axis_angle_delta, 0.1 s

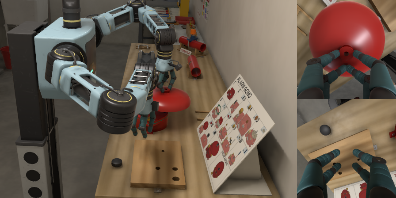R 320 -137 120, 0 0 -100, 37 93 0, 27, tips 18 -22 131, 19 21 131, -19 22 131, -19 -21 131. L 394 153 172, 0 0 -100, -70 -71 0, 26, tips 19 21 130, 19 -22 131, -19 -6 126, -19 5 126. Base. Camera 340 -1209 733, 0 91 -41, 100 2 4

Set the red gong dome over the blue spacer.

right position: 0.0 0.0 0.0; gripper: 2.7; index: 0.0 0.0 0.0; middle: 0.0 0.0 0.0; ring: 0.0 0.0 0.0
left position: 0.0 0.0 -0.4; rotation: -0.36 -0.93 0.00 0.4; gripper: 1.2; thumb: 0.0 -2.0 -0.8; index: 0.1 3.3 -1.7; middle: 0.0 1.4 -0.9; ring: 0.0 -1.4 -0.9
base: 0.0 0.0 0.0
